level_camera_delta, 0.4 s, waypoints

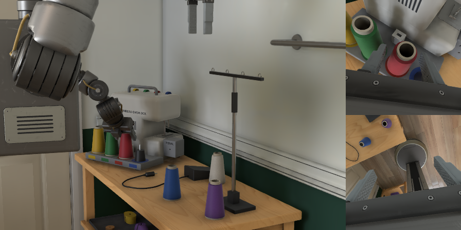R 68 5 1311, 0 100 0, 27 0 -96, 110. L -187 428 1983, 21 65 73, 96 -1 -27, 63. Base. Camera 544, 0 17 99, 100 0 0

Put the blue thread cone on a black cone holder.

R500500500 L503459497498502503500
